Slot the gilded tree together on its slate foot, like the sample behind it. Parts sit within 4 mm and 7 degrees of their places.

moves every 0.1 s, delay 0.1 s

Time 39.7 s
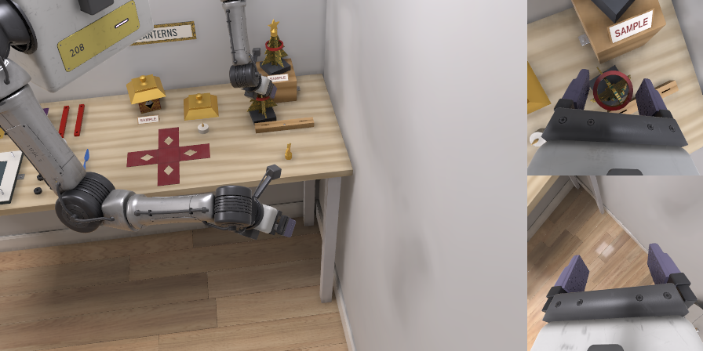C546 R494744449537581545586488450094e398718445 L487789631528576559590501457074e464680638

L501478490500499500500
L506473476500498500500
L511477460500497500460
L514489448499497500460
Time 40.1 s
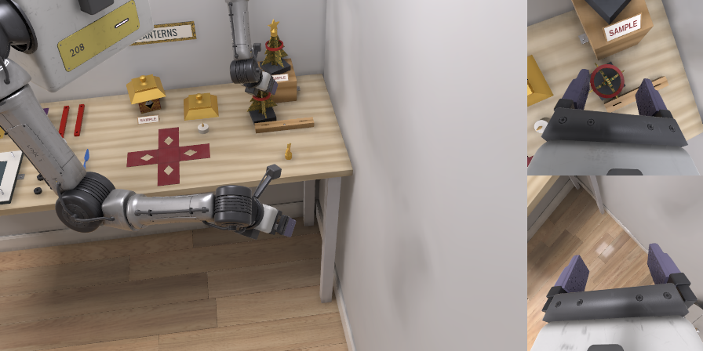C546 R495744450538581545586488450094e398718445 L488781624527576559591501458074e467676639

L516501444499497500460
L517512444500497500500
L517517444500497500500
L517520446500497500462
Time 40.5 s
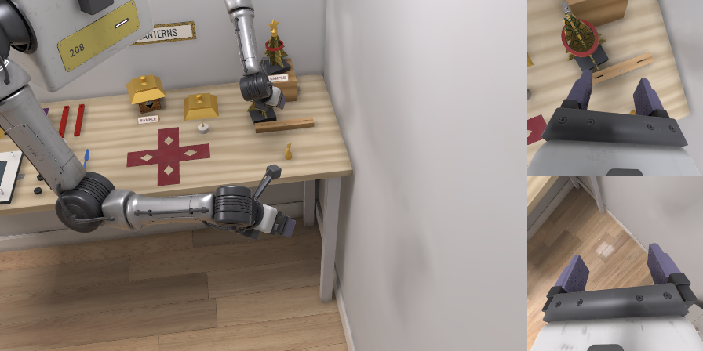C546 R494744449537581545586488450094e398718445 L496782602524576560593501463062e468686632

L517521448499497500500
L516523450499498500500
L514522455499498500500
L510517466
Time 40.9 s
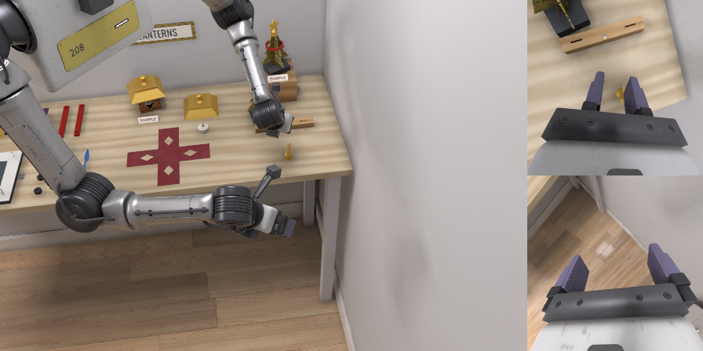C546 R495744449538581545586488450094e398718445 L503791582521577560594501466031e468703615

L508511479500499500500
L504506490
L501503495
hold
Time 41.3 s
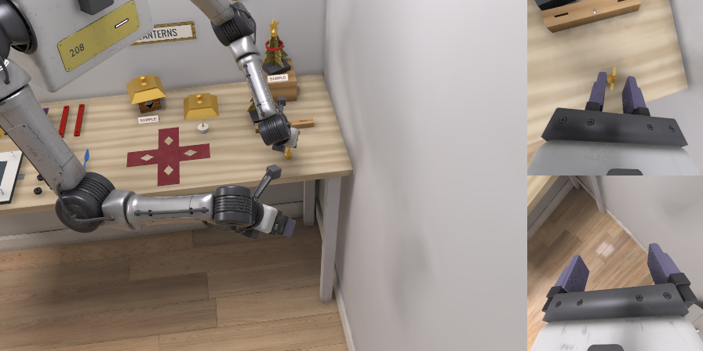C546 R495744449538581545586488450094e398718445 L506795573520577561595501468028e469710604

L500500500
hold
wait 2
L502507505
L504514510
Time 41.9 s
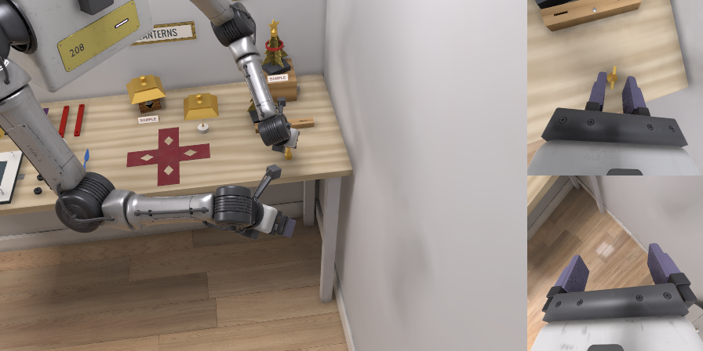C546 R494744449537581545586488450094e398718445 L506795573520577561595500467028e469710604

L505519512500501499500
L505519511
L503516509
L502512506
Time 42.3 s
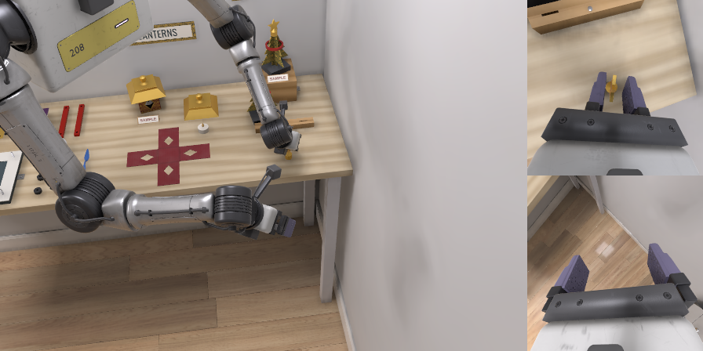C546 R494744449537581545586488450094e398718445 L508803578522577561594500467028e468711602

L501507503
hold
hold
L500500500500500500472
hold
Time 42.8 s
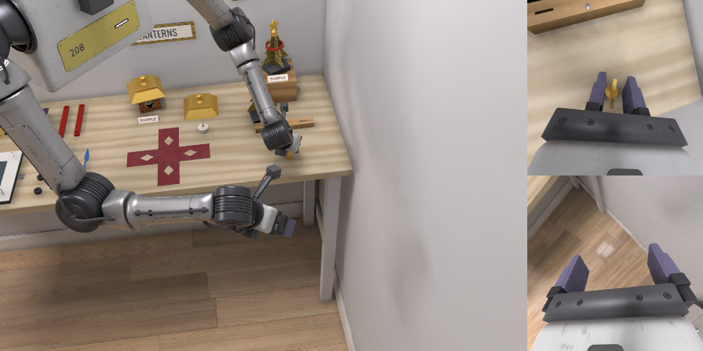C546 R494744449537581545586488450094e398718445 L508805579522577560594500467028e468712601

hold
hold
hold
hold
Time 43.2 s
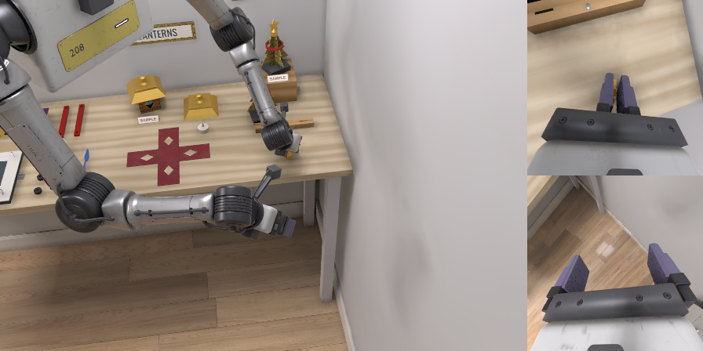C546 R494744449537581545586488450094e398718445 L508805579522577561594500467006e468712601

hold
hold
L500491501500502500500
L500482503500505500500
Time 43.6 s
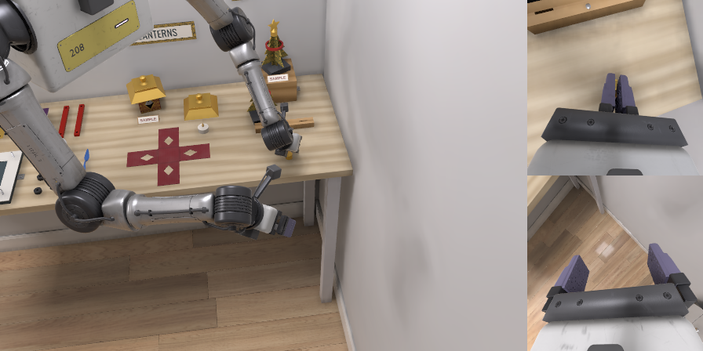C546 R494744449537581545586488450094e398718445 L508805579522577560594500467006e468712601

L498473510500510500500
L495468517500514500500
L492466525500517500500
L491467530500518500500
